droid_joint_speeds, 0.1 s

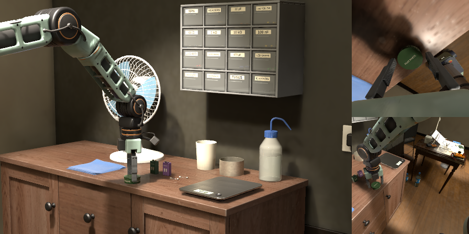R joints -4 72 -4 64 5 44 34, 716 28 20, 0 0 -100, -56 -83 0, 66. Torso joints 241. Camera -586 -1299 465, 75 65 -13, 66 -75 0

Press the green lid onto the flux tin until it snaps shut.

[-0.01, -0.24, -0.01, 0.13, 0.00, 0.11, 0.00, 0.00, 0.000]
